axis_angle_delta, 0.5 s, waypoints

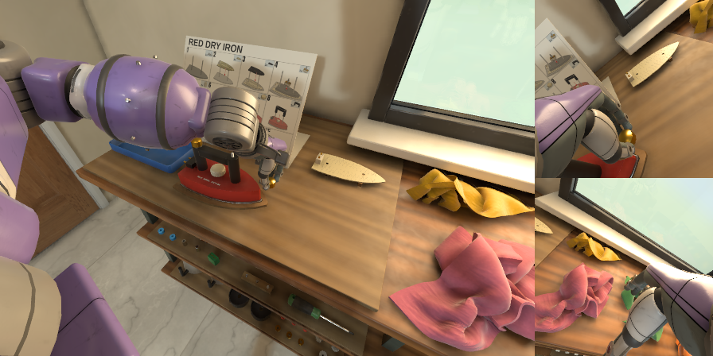R 462 -202 218, 0 0 -100, 100 0 0, 96, tips 15 -12 123, 21 106 124, 4 106 125, -13 107 122. L 470 301 93, -2 3 -100, -98 -21 1, 17, tips 14 -30 124, 23 -62 125, 6 -62 125, -10 -43 56. Base. Head 41 43. Camera 175 54 458, 55 48 -68, 65 -76 0

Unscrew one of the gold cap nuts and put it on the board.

right position: 0.0 0.0 0.0
left position: 0.6 -1.9 -5.4; rotation: 0.00 0.03 -1.00 18.5; gripper: 0.2; thumb: 0.0 -1.7 -0.5; index: -0.1 0.7 -0.2; middle: 0.0 0.8 -0.4; ring: 0.0 0.0 0.0
base: 0.0 0.0 0.0
head: -0.1 0.0
